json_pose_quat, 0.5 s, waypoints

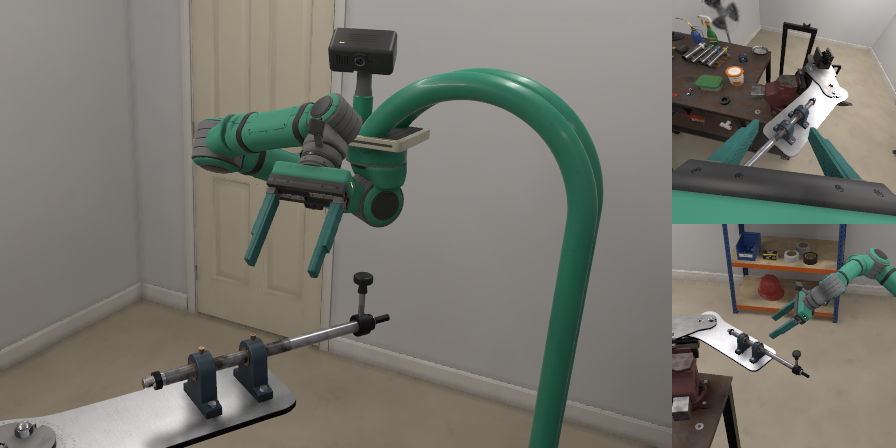R -74 683 1327, -8 74 -67, 100 10 -1, 92. Camera -532 1476 1694, 40 -86 -31, -90 -44 5
{"arm": {"position": [-0.074, 0.683, 1.327], "rotation": [0.301, -0.615, -0.677, -0.270], "gripper": 0.092}}

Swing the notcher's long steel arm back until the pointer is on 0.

{"arm": {"position": [-0.069, 0.730, 1.302], "rotation": [0.248, -0.728, -0.554, -0.320]}}
